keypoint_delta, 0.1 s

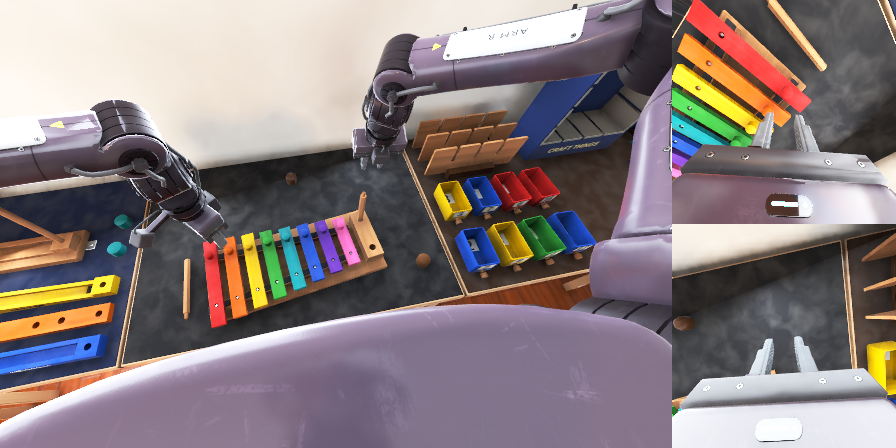R 90 505 463, -2 97 25, 100 0 9, 30. L -265 520 261, -1 100 0, -81 -1 58, 30. Base. Camera 1369, 0 87 49, 100 0 0

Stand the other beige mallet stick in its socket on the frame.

L468500458502499513516499541 B500500500
